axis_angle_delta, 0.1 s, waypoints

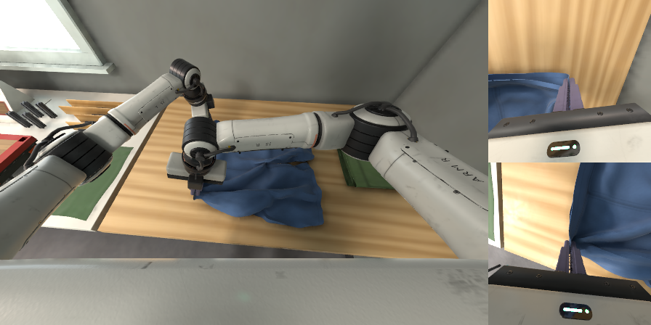R 359 150 860, 5 28 -96, 0 -96 -28, 3. L 657 137 860, 31 -6 -95, 94 16 30, 3. Base. Head 0 55. Camera 142 0 1324, 57 0 -82, 0 -100 0

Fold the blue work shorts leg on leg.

right position: 0.2 4.8 -2.0; rotation: 0.41 -0.87 0.27 0.7; gripper: 0.0
left position: 0.3 4.7 -2.0; rotation: 0.50 0.85 -0.16 4.0; gripper: 0.0
base: 0.0 0.0 0.0
head: 0.0 -0.1
